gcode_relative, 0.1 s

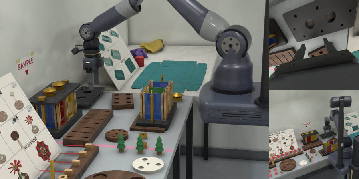R 627 -88 87, -1 1 -100, 1 -100 -1, 66. Base. Camera 36 1616 620, 23 -93 -30, -97 -23 -3

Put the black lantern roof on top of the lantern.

G91 G1 X15.2 Y-10.4 Z-8.2
